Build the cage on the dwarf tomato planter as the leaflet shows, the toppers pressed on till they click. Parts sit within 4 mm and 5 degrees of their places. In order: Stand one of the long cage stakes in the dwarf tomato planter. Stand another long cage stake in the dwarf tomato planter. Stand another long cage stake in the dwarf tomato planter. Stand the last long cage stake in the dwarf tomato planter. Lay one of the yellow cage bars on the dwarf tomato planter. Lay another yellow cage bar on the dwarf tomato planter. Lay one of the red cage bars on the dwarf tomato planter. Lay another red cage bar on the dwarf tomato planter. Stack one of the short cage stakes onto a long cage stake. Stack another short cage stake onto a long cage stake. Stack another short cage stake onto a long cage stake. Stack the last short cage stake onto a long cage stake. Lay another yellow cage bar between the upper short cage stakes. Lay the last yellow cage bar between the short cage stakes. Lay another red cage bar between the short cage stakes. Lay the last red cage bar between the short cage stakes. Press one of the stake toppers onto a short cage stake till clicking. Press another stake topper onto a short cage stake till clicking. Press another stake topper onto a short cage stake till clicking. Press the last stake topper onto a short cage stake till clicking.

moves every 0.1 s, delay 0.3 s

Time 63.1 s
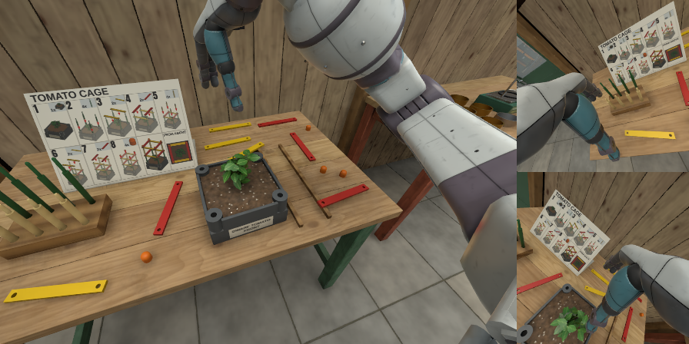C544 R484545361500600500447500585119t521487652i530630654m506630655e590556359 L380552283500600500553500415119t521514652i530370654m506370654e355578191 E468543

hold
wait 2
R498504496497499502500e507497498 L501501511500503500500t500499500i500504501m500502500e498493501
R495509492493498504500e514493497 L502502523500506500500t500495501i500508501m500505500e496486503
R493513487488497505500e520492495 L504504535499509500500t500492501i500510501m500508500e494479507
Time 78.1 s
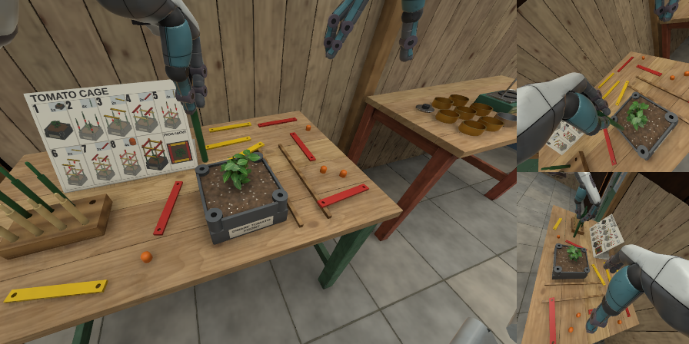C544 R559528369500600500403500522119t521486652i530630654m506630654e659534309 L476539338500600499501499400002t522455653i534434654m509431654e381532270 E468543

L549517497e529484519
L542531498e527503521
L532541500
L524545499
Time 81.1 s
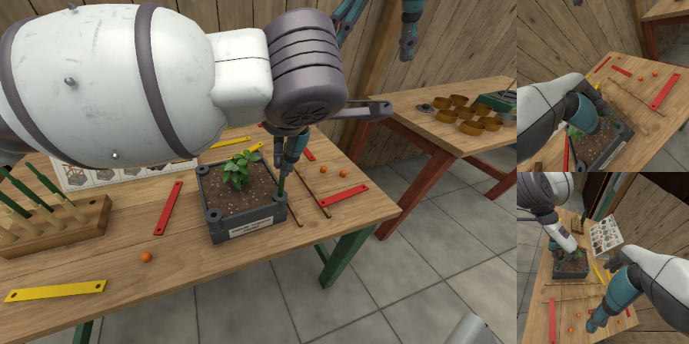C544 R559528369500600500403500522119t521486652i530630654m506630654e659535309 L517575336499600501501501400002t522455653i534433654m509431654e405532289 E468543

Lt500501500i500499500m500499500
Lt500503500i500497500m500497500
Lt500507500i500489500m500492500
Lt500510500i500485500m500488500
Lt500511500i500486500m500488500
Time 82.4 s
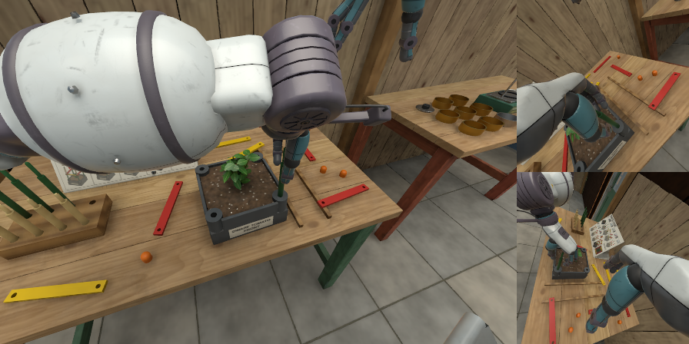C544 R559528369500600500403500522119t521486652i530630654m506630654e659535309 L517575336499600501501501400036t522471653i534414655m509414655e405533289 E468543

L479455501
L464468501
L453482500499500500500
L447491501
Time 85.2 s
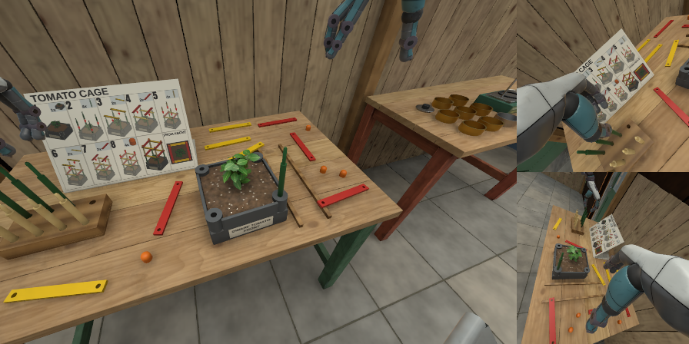C544 R559528369500600500403500522119t521486652i530630654m506630654e659535309 L380561338501600497501497400036t522471653i534414655m509414655e351543212 E468543

hold
L501500500
hold
hold
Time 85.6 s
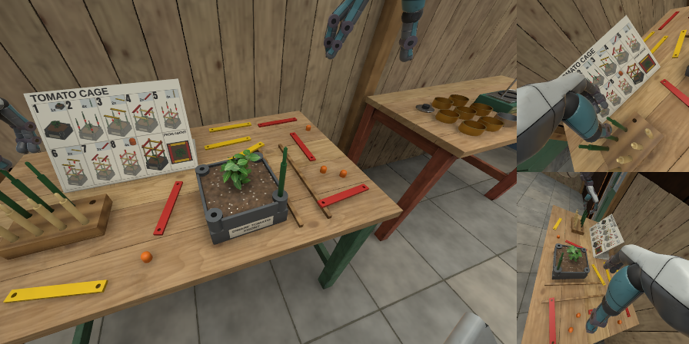C544 R559528369500600500403500522119t521486652i530630654m506630654e659535309 L373569338501600497501497400036t522471653i534414655m509414655e351548208 E468543

L500513501
L501527501e500508496
L501538500e500512494
L501540500t500497500i500502500m500502500e500513493
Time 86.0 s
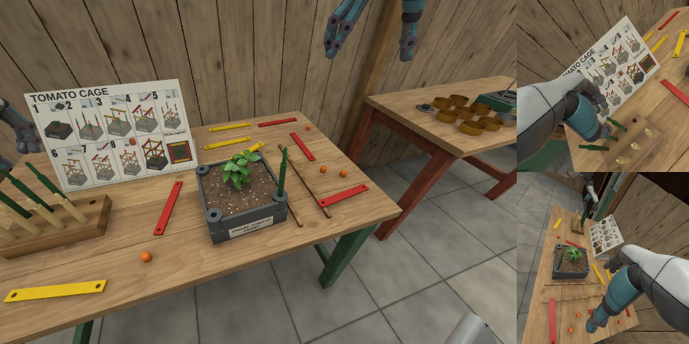C544 R559528369500600500403500522119t521486652i530630654m506630654e659535309 L374569338500600497502497400036t522471653i534414655m509414655e351548208 E468543

L501535500t500494500i500505500m500505500
L500525500m500505500
L500512500t500495500i500505500m500505500
Lt500496500i500505500m500505500
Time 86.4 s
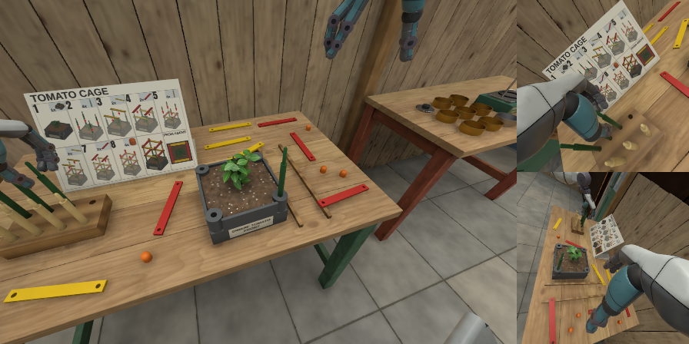C544 R559528369500600500403500522119t521486652i530630654m506630654e659535309 L374585339500600497502497400034t522469653i534415655m509415655e351552206 E468543

Li500505500m500505500
Lt499496500i500505500m500505500
Lt499496500i500505500m500505500
Lt500496500i500505500m500505500
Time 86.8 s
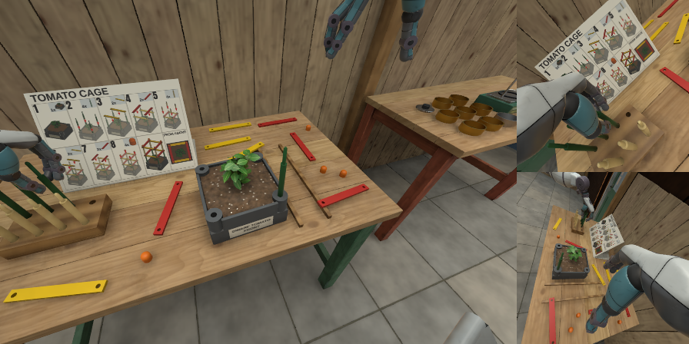C544 R559528369500600500403500522119t521486652i530630654m506630654e659535309 L374589339500600497502497400021t522463653i534421655m509422655e351555205 E468543

Lt500496500i500505500m500506500
Lt500496500i500506500m500506500
L500495500t500496500i500506500m500506500
L500488500t500501500i500506500m500500499
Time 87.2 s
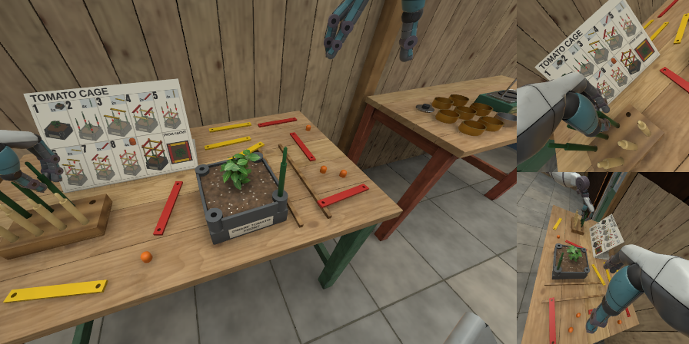C544 R559528369500600500403500522119t521486652i530630654m506630654e659535309 L374589339500600497502497400010t521458653i534427655m509428655e351555205 E468543

L500479500t500496499i499501499m500502498
L500475500t500492498i499501499m500504498
L500477500i499500499
L500483500t500492498i499502499
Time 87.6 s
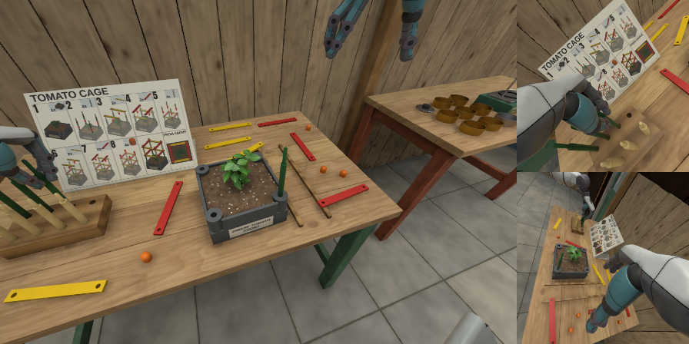C544 R559528369500600500403500522119t521486652i530630654m506630654e659535309 L374586339500600497502497400005t522458654i534434655m509431655e351554205 E468543

L500491500i499503499m500505498
hold
hold
hold
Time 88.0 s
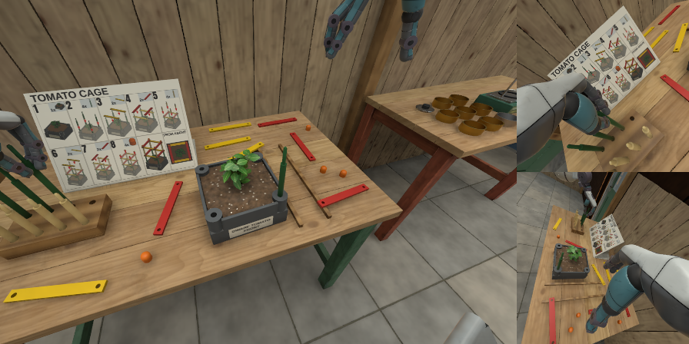C544 R559528369500600500403500522119t521486652i530630654m506630654e659535309 L374578339500600497502497400004t522456653i534432655m509431655e350551207 E468543

hold
L506488502
L513477504e501488511
L529475509500499501500e502486517
L544481513500498501500e505489527
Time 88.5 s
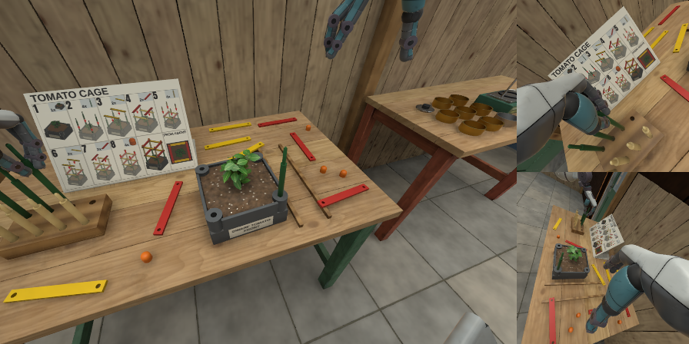C544 R559528369500600500403500522119t521486652i530630654m506630654e659535309 L374577339500600497502497400003t522456653i533433655m510431655e351551207 E468543

L551483516500498500500e507491532
L551483515500498500500t500492498m499506498e508490533
L551483515500498501500t500491497i500504499m499507497e510489535
L552484515500498501500t500490497e512489537
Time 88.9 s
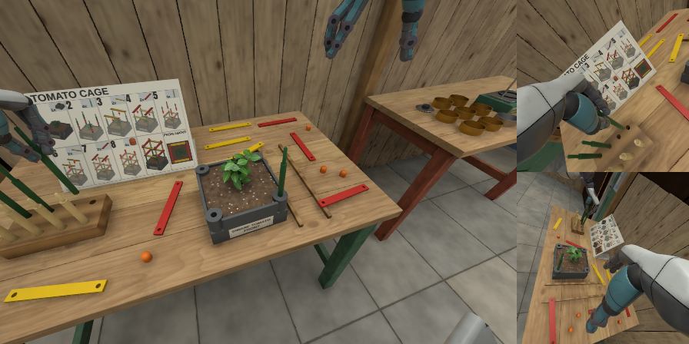C544 R559528369500600500403500522119t521486652i530630654m506630654e659535310 L386568342500600497503497400003t522456653i533433655m510431655e352547214 E468543

L552485515500498500500e514488538
L552489515500498500500e515489537
L553489516501498500500e518489539
L553491516501498501500e520488539
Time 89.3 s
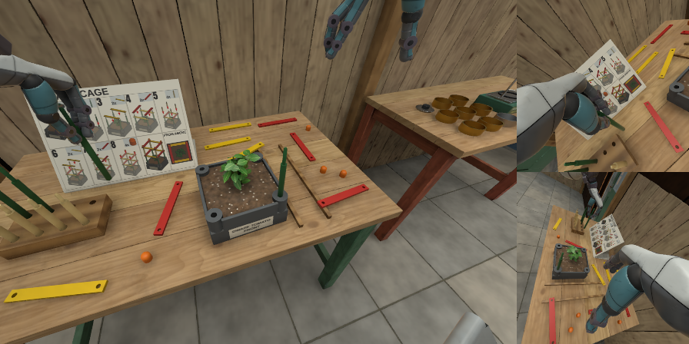C544 R559528369500600500403500522119t521486652i530630654m506630654e659535309 L405562348499600497506497400003t522455653i534433655m509432655e356542229 E468543

L553492515
L553493515500498500500
L553494516500498500500
L554495516501498501500t499492497i499502499m499506497e530487539
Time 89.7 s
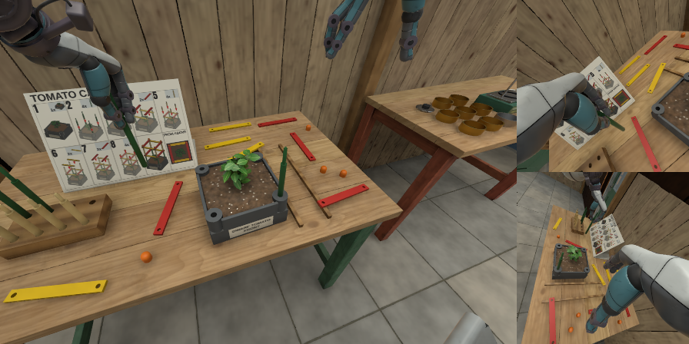C544 R559528369500600500403500522119t521486652i530630654m506630654e659535309 L427557354499600498509498400002t522455653i534433655m509432655e364537246 E468543

L554498515501498501500t499493498e531488537
L554500515501498501500i499501499m500505497e533490536
L553501515501498500500t499492498i499502499e536493536
L553502516501498500500t499493498e537494534
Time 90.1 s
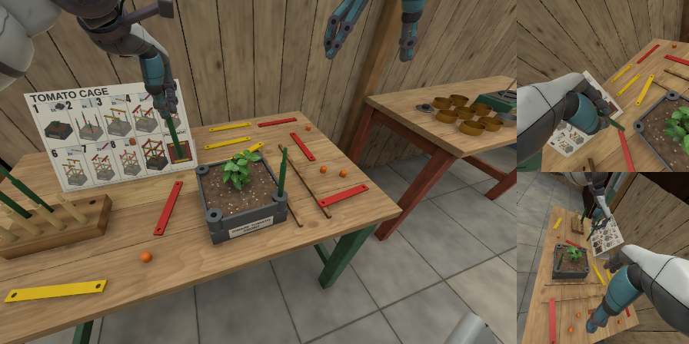C544 R559528369500600500403500522119t521486652i530630654m506630654e659535309 L450554361499600497512497401002t522455653i534433655m509432655e376533263 E468543

L553503516501498500500m499505498e540493533
L553503515501498501500e543493532
L552506514501498501500e542497529
L548512513501498500500t499492498m500506498e539500525
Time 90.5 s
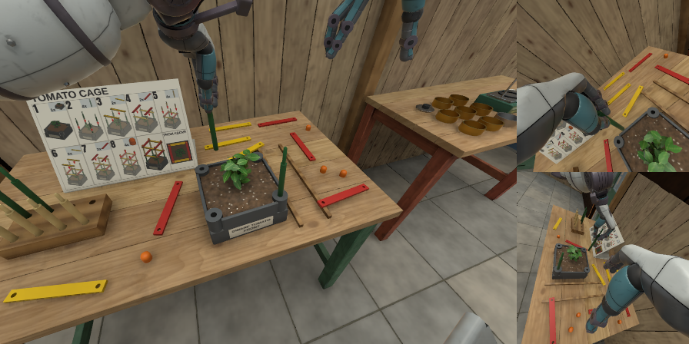C544 R559528369500600500403500522119t521486652i530630654m506630654e659535310 L476554369498600498516498401003t522455653i534433654m509431655e391529279 E468543

L531519509t499491497e524504515
L514521504m500506497e510510507
L502515500e500509501
Lt499494498m499505497e500503500
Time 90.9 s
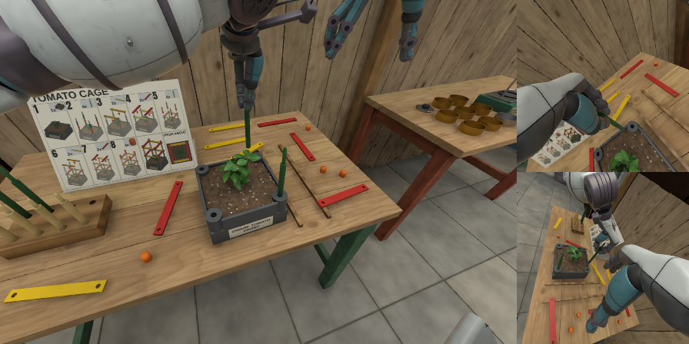C544 R559528369500600500403500522119t521486652i530630654m506630654e659535310 L498557375497600498519499402003t522455653i534433654m509432655e409527291 E468543

hold
L501500500500500500500i500502499
hold
hold
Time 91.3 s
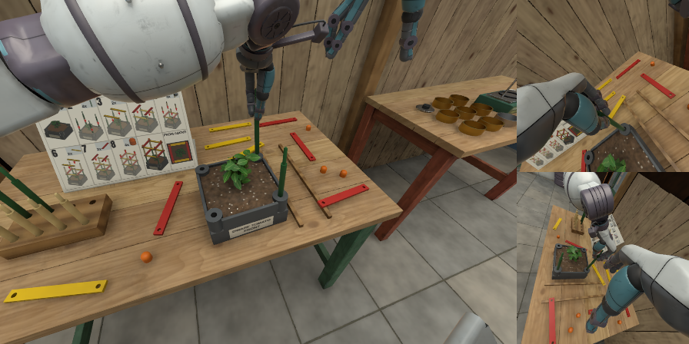C544 R559528369500600500403500522119t521486652i530630654m506630654e659535309 L502563376497600499519499402003t522455653i534433654m509432655e411530293 E468543

hold
hold
L499505500501500500500
L499509500502500500500
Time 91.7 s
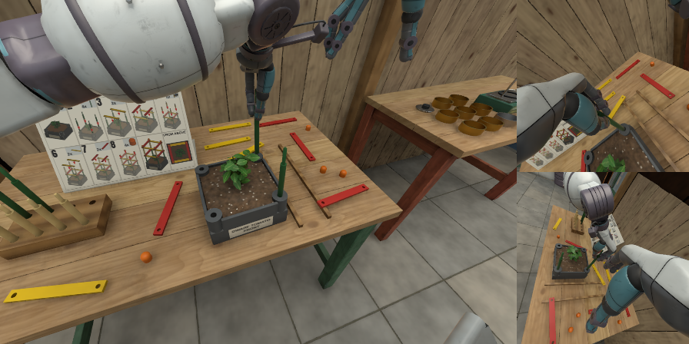C544 R559528369500600500403500522119t521486652i530630654m506630654e659535309 L502563376497600499519499402003t522455653i534433654m508432655e411530293 E468543

L499511500
L500509500
L500508500
L501506500
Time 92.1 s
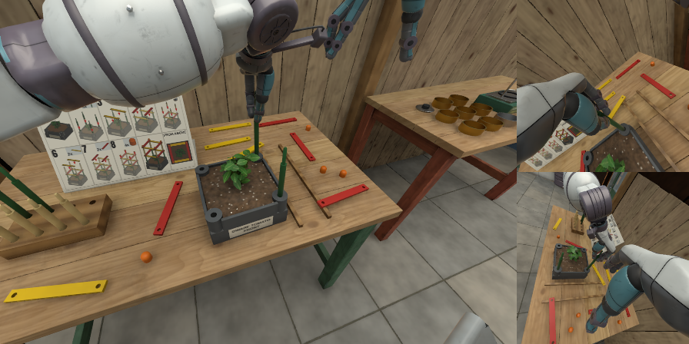C544 R559528369500600500403500522119t521486652i530630654m506630654e659535309 L502565376497600500519501402003t522455653i534433654m508432655e410531293 E468543

L500503500
L500501500
hold
hold
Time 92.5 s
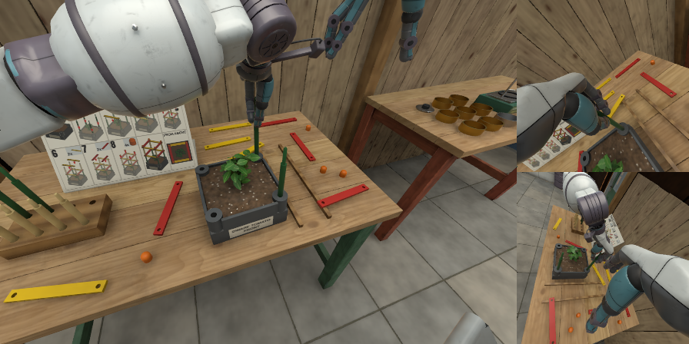C544 R559528369500600500403500522119t521486652i530630654m506630654e659535309 L502568376497600500519501402003t522455653i534433654m508432655e410534293 E468543

hold
L500506500
L500512500
L500516500
L500517500t498495499i500501500m500503499
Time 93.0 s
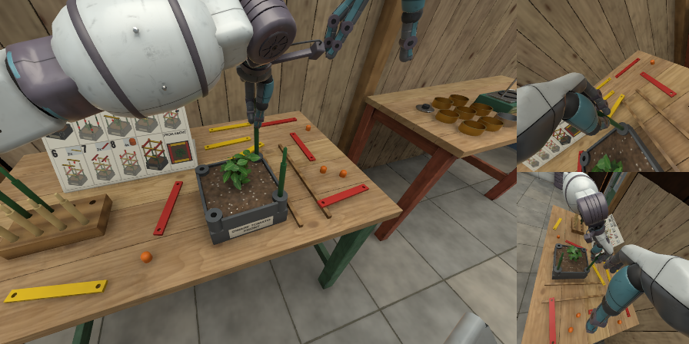C544 R559528369500600500403500522119t521486652i530630654m506630654e659535309 L502569376497600500519501402003t522455653i534433654m508432655e410534293 E468543

L500515499t499498500m500501500e498505499
L500510500t500501500i500499500m500499500
L500504500
L500502500t500501499m500499499
